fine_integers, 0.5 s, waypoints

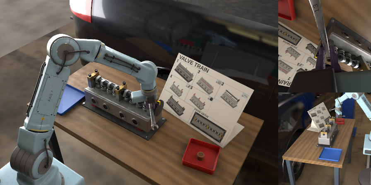R 547 -194 199, 15 -8 -99, -63 76 -15, 12. Base. Camera -224 -666 1030, 63 44 -64, 57 -82 0
54746,-19404,19924,-10371,28406,-1848,1154,0,0,0

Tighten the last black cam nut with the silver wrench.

55055,-19340,19514,-10577,28866,-1729,12,-1,-14,-6
